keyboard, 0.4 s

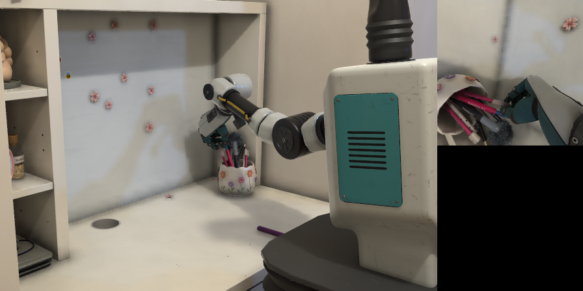R 6 375 1580, 26 73 63, -95 32 2, 0, tips 22 35 125, 21 56 126, 5 43 114, -10 38 106, -21 42 98. Camera 513, 0 23 97, 100 -1 0

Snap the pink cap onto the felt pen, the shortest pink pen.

> d30 r13 s27 i4 j9
